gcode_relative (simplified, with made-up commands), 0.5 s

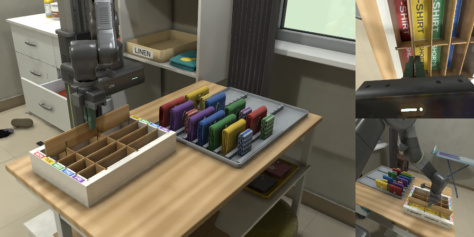R 460 -381 109, 0 0 -100, 100 6 0, 3. Base. Camera 1324 -944 638, -59 66 -45, 74 67 1

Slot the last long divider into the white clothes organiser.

G91 G1 X0.7 Y-0.2 Z-44.7 A-0.1 B-0.3 C0.0 S17.8
